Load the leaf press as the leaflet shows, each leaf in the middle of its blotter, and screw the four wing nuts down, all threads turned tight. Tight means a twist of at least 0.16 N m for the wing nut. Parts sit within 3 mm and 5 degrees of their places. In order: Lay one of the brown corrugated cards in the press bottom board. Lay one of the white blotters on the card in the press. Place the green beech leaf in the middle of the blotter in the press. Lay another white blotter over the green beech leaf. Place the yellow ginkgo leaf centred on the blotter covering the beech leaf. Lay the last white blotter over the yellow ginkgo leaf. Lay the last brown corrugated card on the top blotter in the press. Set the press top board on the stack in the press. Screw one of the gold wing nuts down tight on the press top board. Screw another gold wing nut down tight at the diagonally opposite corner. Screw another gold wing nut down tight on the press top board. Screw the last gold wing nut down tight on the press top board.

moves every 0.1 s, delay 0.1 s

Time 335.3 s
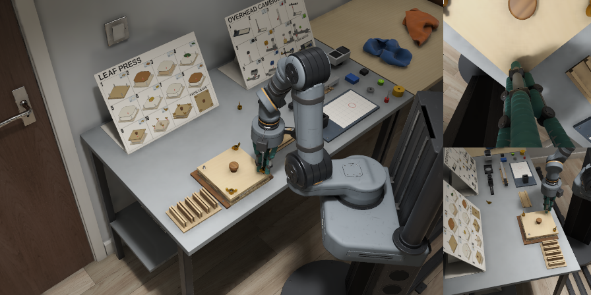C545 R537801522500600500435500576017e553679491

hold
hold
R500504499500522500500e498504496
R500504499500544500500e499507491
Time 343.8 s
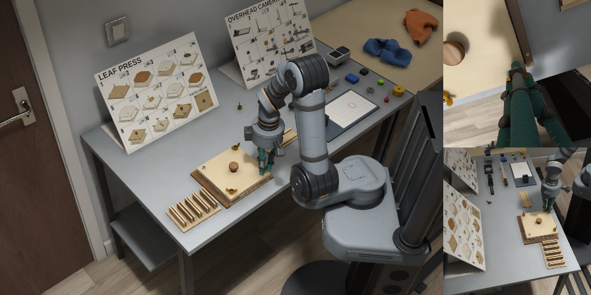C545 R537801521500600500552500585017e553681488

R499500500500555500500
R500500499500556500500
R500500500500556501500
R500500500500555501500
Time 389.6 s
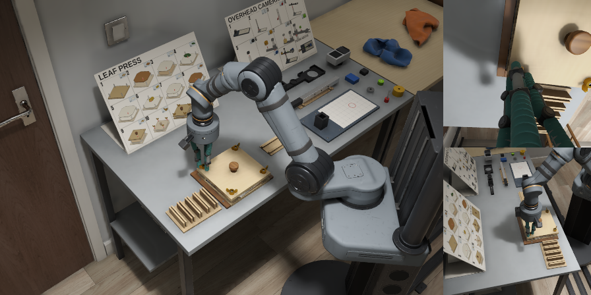C545 R488802525500600499599500486017e526692497

R500499500501555501500
R500499500501555501500
R500499501501554500500
R500500500501555500500
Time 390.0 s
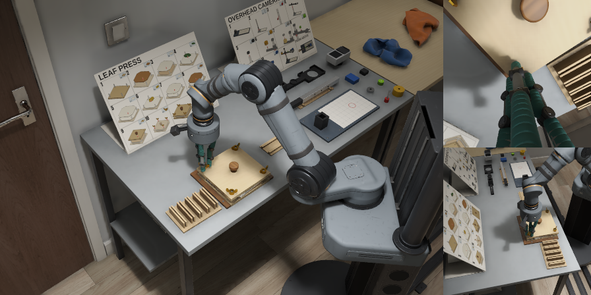C545 R488802525500600499558499418017e527693496

R500500500501555501500
R500499500501555500500
R500499500501552500527
R500499500501538500500
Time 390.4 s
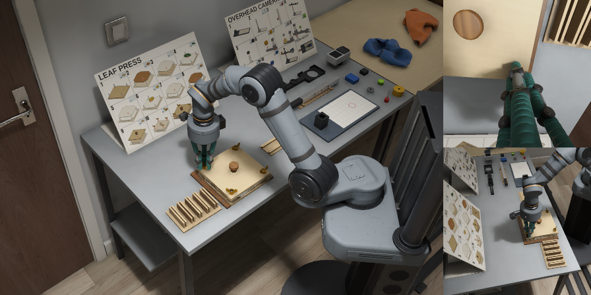C545 R488802525500600499490499400017e527694495

R500499500501521500500
R500500500500509500500
hold
hold
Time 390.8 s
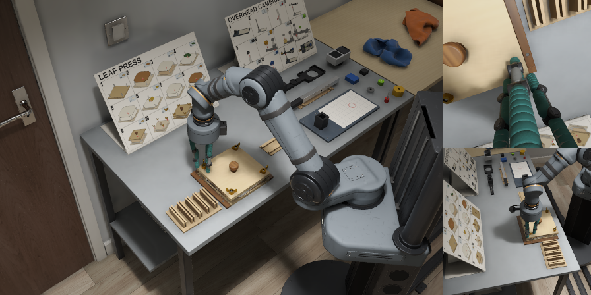C545 R488801525500600500454500411036e527695494

hold
hold
hold
R500500500500477500500
R500500500501455500500
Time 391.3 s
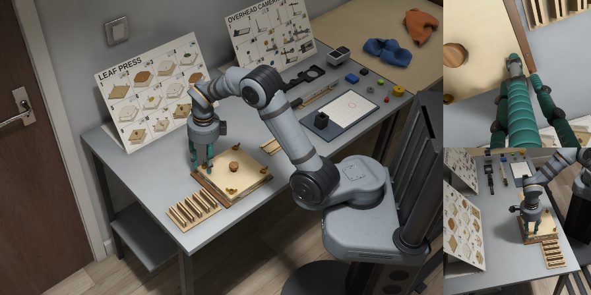C545 R488802525500600500457500410044e527695494

R500500500500446499500
R500500500500445499500
R500500500500445500500
R500500500500445500500
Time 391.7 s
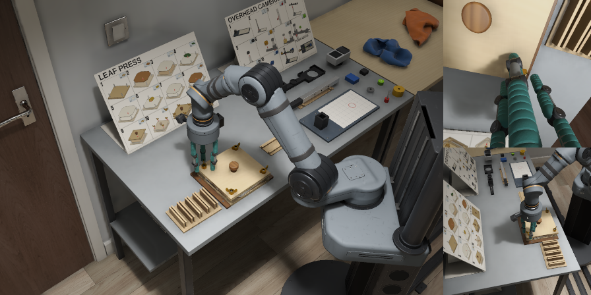C545 R488802525500600500534500406044e527693495

R500500500500446500500e500500501
R500500500500446499500
R500500500500445499500
R500500500500445500500
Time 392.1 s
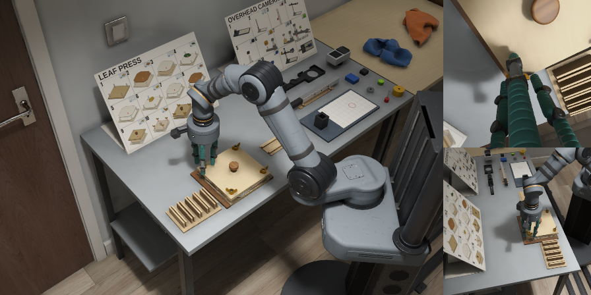C545 R488802525500600501592500460044e526692496

R499500501500445500500
R500500500500445499500
R500500500500446499500
R500500500499446499500
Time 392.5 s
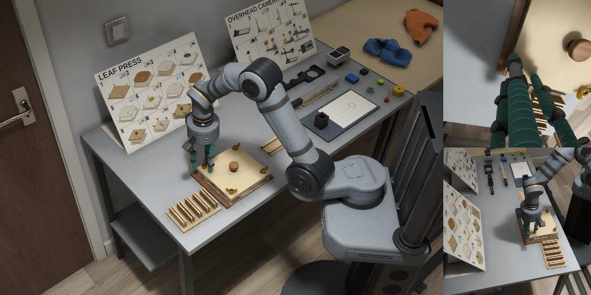C545 R488802525500600501592500540044e526691498

R500500500499445500500
R500500499500445500500
R500500500500446500500
R500500500500446499500
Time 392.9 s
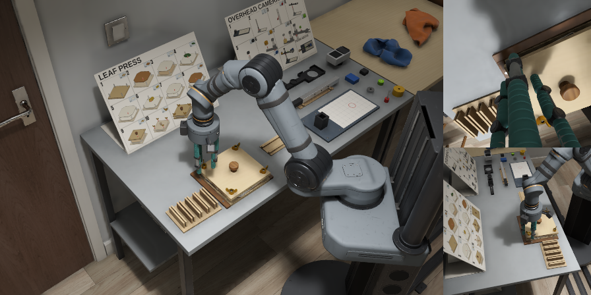C545 R488802525500600501534500594044e527690500

R500500500500445499500
R500500500500445499500
R500500500500446500500
R499500500500445500500
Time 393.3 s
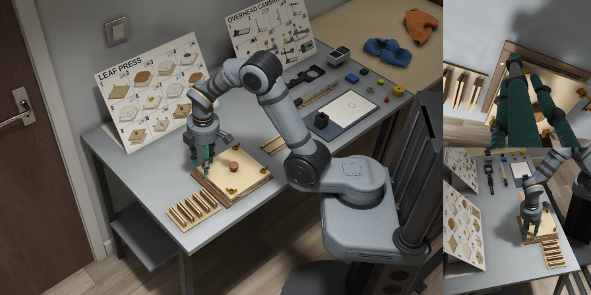C545 R488802525500600501464500593044e527689501

R500500500500445499500
R500500500500446499500
R500500500500445499500
R500500500500448500465
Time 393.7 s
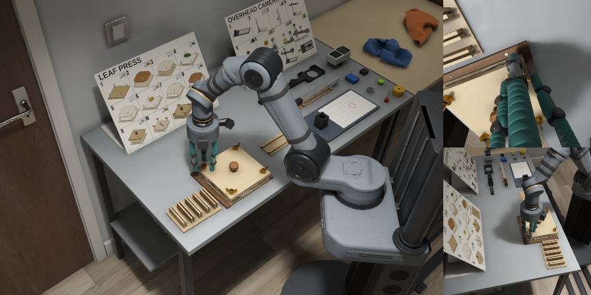C545 R488802525500600501408500538044e527688504

R500500500499463500500
R500500500500479500500
R499500500500491500500
hold
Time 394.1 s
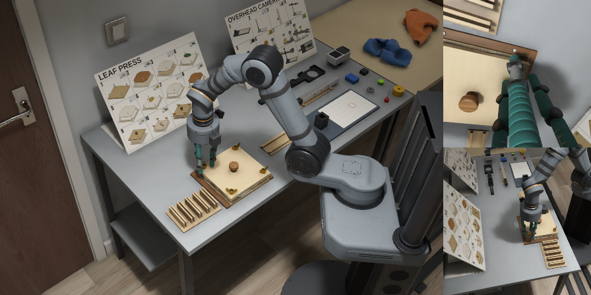C545 R488802525500600501402500481030e528688506

hold
hold
hold
hold
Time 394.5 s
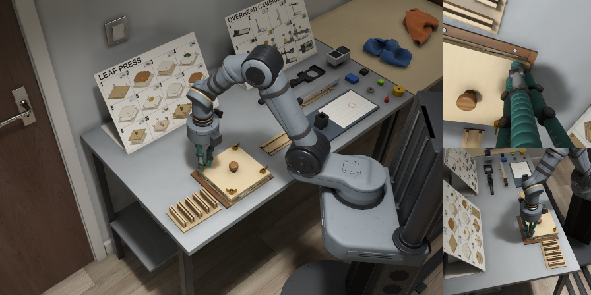C545 R488802525500600500402500480018e528688506

R500500500500522500500
R500500500500545500500
R500500500500554501500
R500500500500554501500e498502492
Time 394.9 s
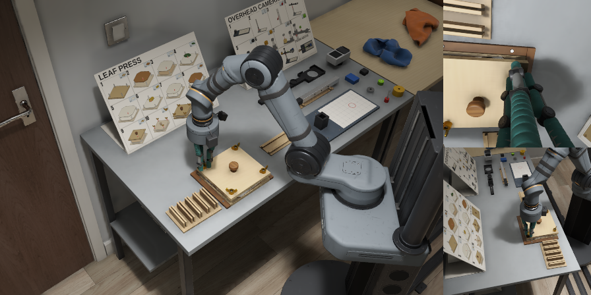C545 R488802525500600500401500512017e527688505

R500500500500555501500
R500500500500555501500
R501500500500554501500
R501500500500554501500
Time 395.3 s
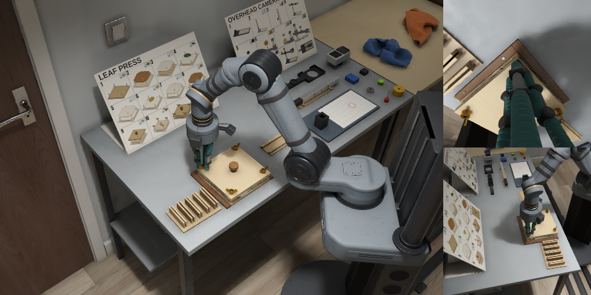C545 R488802525500600500441500581017e527689502

R501500500500555501500
R500500500501555501500
R500500500501555501500
R500500500501554501500
